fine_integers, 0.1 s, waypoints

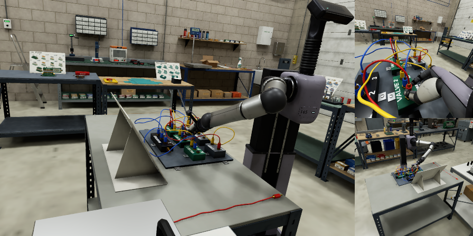R -30 -518 81, -35 -59 -73, -86 50 1, 4, tips 14 27 104, 13 49 106, 5 38 54, -8 36 48. Base. Camera 1104 -745 503, -95 15 -29, 13 99 8
-2955,-51759,8060,12207,-21118,4706,375,1363,2715,10407,1317,4916,10566,524,3784,5398,-816,3566,4818,0,0,0

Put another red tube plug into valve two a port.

-3060,-51798,7943,14310,-24719,2114,92,1464,4104,10006,1555,3529,10045,516,3803,5347,-813,3574,4774,23,0,1
